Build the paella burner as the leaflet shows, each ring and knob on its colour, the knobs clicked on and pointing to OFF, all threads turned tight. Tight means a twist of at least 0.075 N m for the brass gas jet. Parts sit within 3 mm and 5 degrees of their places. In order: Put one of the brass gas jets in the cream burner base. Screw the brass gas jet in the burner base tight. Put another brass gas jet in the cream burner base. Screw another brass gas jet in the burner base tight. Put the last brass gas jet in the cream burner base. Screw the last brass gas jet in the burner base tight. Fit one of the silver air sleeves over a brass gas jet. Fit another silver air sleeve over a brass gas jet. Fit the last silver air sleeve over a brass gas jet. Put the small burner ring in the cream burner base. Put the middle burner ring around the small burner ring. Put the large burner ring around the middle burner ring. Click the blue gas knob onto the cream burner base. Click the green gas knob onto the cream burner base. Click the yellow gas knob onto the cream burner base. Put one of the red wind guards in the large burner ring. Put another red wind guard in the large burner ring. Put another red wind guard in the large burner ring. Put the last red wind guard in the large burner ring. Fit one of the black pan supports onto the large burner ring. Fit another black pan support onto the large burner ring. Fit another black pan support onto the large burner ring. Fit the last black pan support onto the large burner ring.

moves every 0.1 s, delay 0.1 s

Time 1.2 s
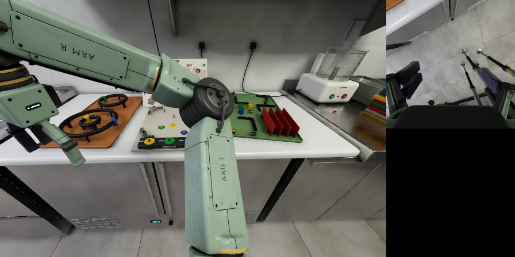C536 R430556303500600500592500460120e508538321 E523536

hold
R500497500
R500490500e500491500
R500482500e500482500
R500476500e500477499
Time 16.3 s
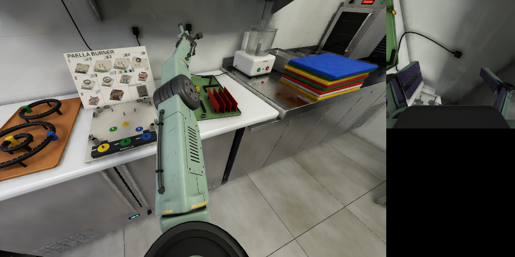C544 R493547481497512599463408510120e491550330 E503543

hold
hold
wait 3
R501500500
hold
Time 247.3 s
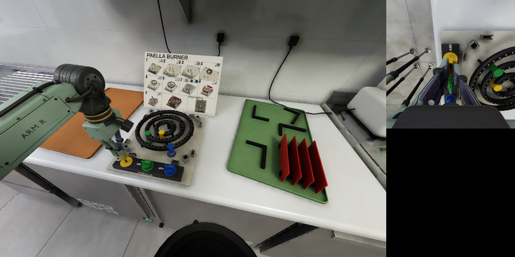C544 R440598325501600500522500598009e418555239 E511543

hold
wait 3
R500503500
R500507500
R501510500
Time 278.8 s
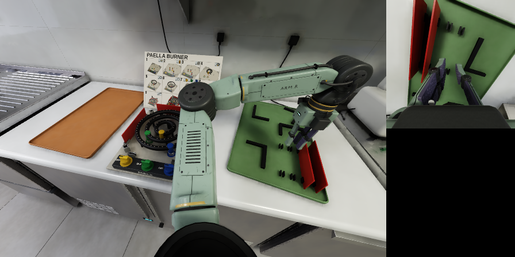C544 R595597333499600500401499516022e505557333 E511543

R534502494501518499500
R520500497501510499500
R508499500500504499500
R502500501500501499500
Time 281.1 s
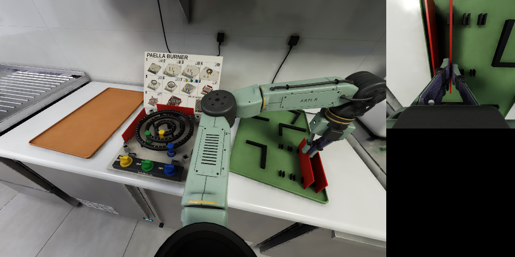C544 R608606331500600501408499539004e520563332 E511543

hold
hold
hold
hold
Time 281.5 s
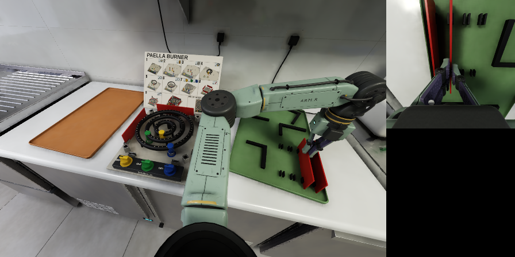C544 R608606331500600501408499539003e520563332 E511543

R500494500
R500488500e500492498
R496481501e497488498
R490478504e492489499
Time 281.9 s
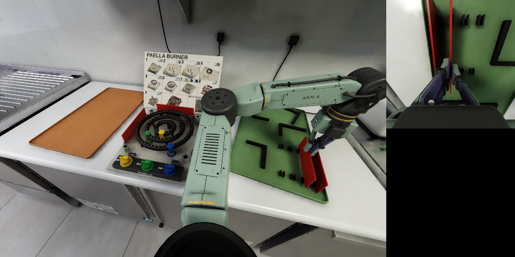C544 R608602331500600501408499540003e520561332 E511543

R477481508500499501500e480486499
R465488512500498502500e467481498
R453493516500497502500e456484498
R445497518500497502500e450493498
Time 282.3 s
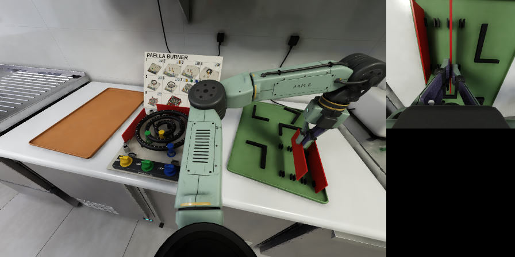C544 R596596335498600501407498538003e512555332 E511543

R443500519500497503500e450501497
R442500520500497503500e452503495
R440500520500497503500e451503492
R442500519500497503500e454502489
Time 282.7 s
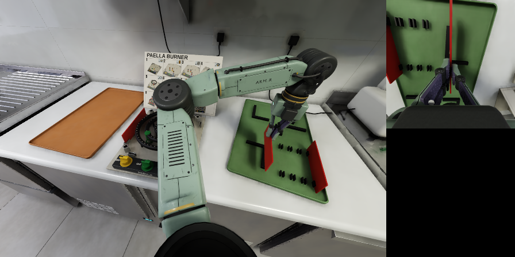C544 R572595344496600502406495533003e490554330 E511543

R441499520501497503500e454490482
R442499520501497503500e456486478
R441500520500497503500e459493479
R442501519500497503500e463502481
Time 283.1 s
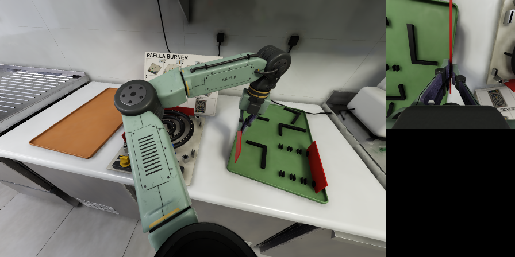C544 R547595352492600503405491529003e469551324 E511543

R442501520501496503500e466504481
R442501519501496503500e468504480
R448501517500497503500e474505483
R454501516500498502500e479504485
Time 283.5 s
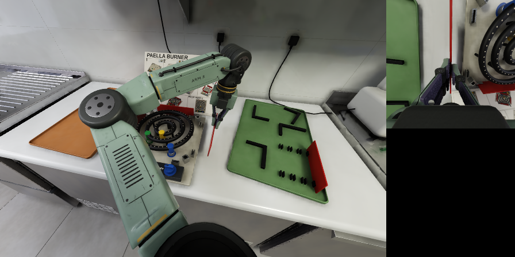C544 R522596361488599503404488524003e454553315 E511543

R468500511500499502500e486501489
R481500506500499501500e492500493
R491500503
hold
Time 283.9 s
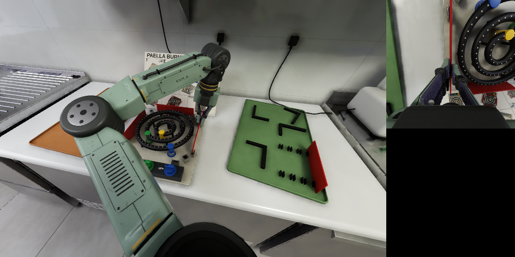C544 R510596365487599503403486522003e447554310 E511543

R500499500500500501500
hold
hold
hold
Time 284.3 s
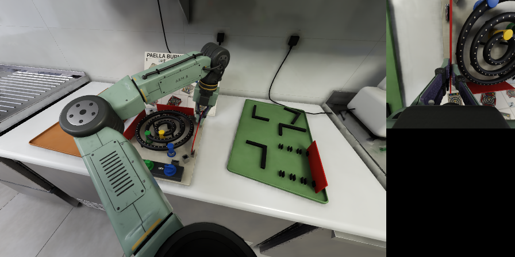C544 R509596365486599503404486522003e447553310 E511543

hold
R501504501501500499500
R501508501501499499500
R501508501
R501506501
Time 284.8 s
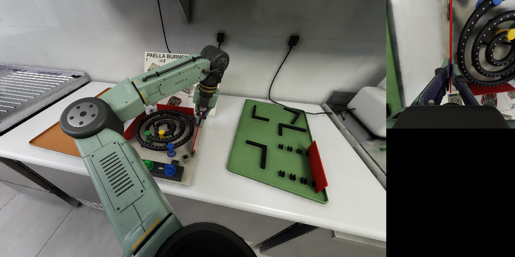C544 R510599365487599504403486521003e446555310 E511543

R501503500
R501502499
R501502499
R502502499
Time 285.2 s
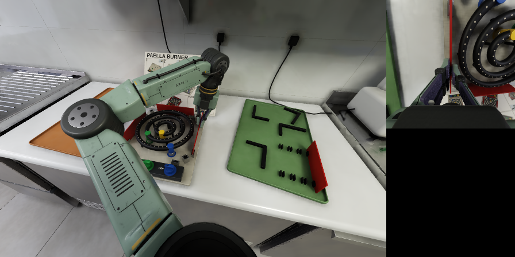C544 R510600366487599505403486521003e446556310 E511543

R503502499
R503502499
R501502498499500499500
R499502497498500497500
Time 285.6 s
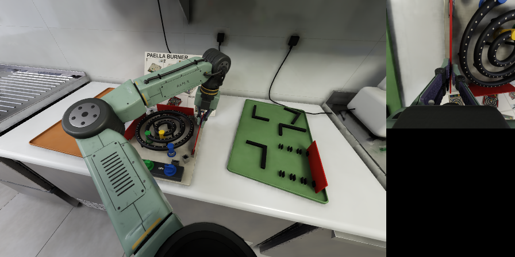C544 R511600365486599505403485521003e447556311 E511543

R497502498498500495500e494501495
R497502501498500495500e494497493
R497503502498500495500e494497493
R496504502499500494500e493500493
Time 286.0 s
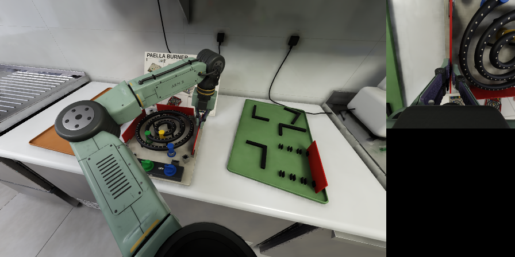C544 R509601365492600503403492522003e444556309 E511543

R496505502499500494500e491505493
R497505501499500495500e493508496
R498504501e496505498
R499502500e499501499
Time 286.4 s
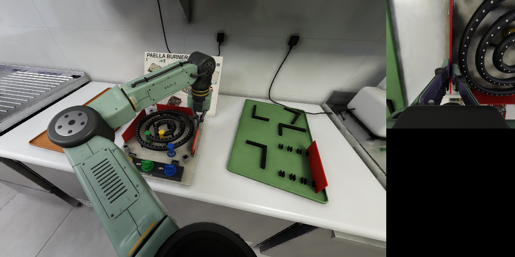C544 R508603366500600501402500522003e441558306 E511543

R500502500
hold
hold
R500502500501500500510
R500502500501500500507
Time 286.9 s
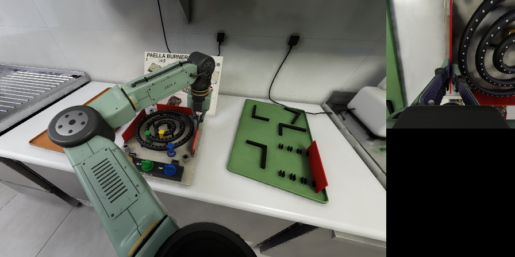C544 R508603366500600500402500522003e441557306 E511543

hold
hold
R500499500
hold
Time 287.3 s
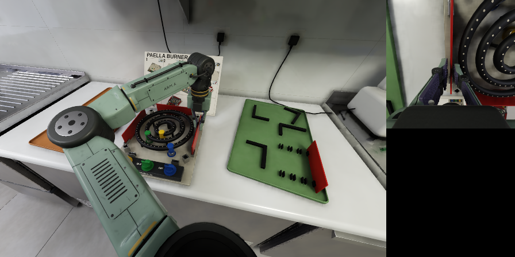C544 R508604366500600501402500522013e441558306 E511543

hold
hold
R500496500
R500491500
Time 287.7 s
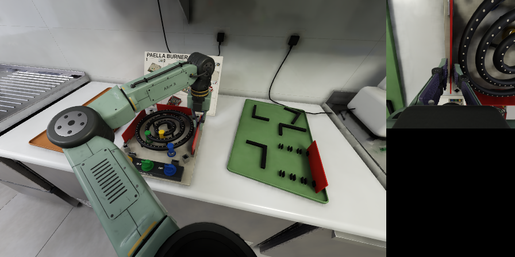C544 R508603366500600501402500522013e441558306 E511543

R501487500500499500500
R503486499500497500509
R511489495500491500500e505489501
R520493490500484500500e507487502
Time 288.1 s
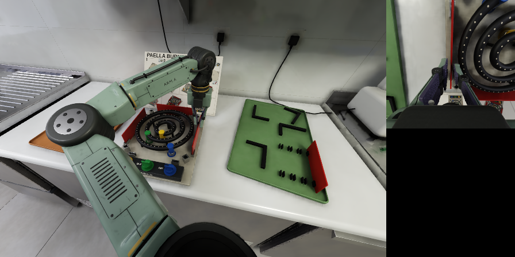C544 R508599366500600501402500520013e442556306 E511543

R532496485500474500500e512485505
R541499480500466500500e517482508
R547500477500461500500e522480510
R550500475500459500500e525491516
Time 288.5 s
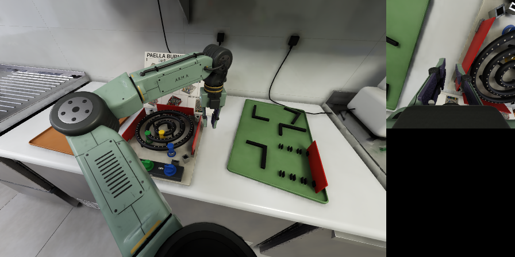C544 R521597359499600502401500484022e447549308 E511543

R552500475499458499500e528500521
R551500476499458499500e530501522
R550500476500458499500e533498520
R551500475500458499500e536498519
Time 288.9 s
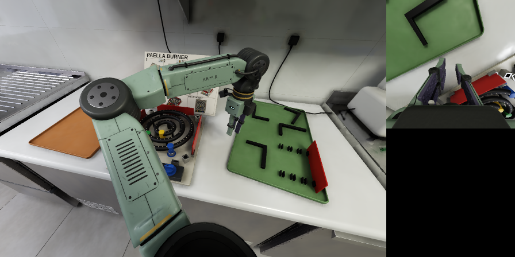C544 R543597348499600501429500430022e460546316 E511543

R551500475500457499500e540504521
R551500475500457500500e542503519
R551500475500457499500e544504517
R551500475500458499500e545499512
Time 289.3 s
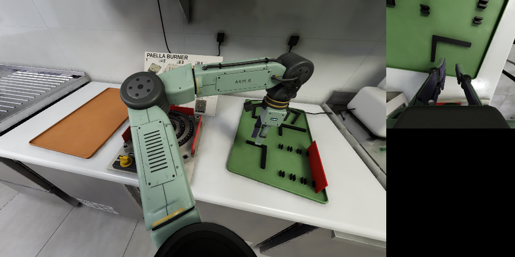C544 R565597337499600500484500401022e477546324 E511543

R551501475500457499500e548502511
R551501476500457499500e549500507
R552502475500457499500e551504506
R551502475500458499500
